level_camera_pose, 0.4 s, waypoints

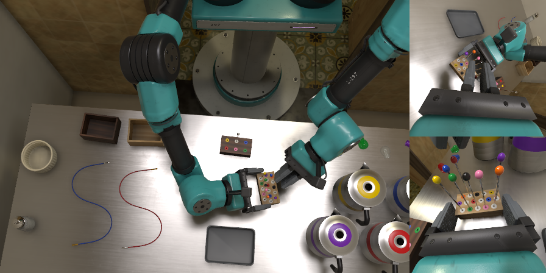R 148 1196 181, 93 34 15, 16 0 -99, 90. L 193 1097 193, -68 56 -47, -72 -37 58, 14. Camera 1230, -1 96 27, 100 1 0
R537799295593534515516500401090 L548774298432556453428463558014

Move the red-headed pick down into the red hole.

R537799295593534515516500401082 L547778299432556453428463558014
